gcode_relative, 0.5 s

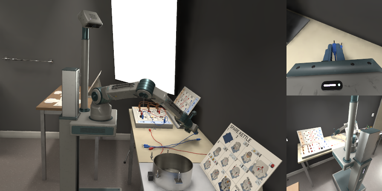R 740 -38 60, 64 46 -62, 57 -82 -2, 11. Base. Camera 170 -1601 683, 11 97 -23, 99 -9 7

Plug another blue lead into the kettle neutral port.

G91 G1 X3.3 Y-39.6 Z127.2 A-12.6 B16.9 C4.1 S0.0
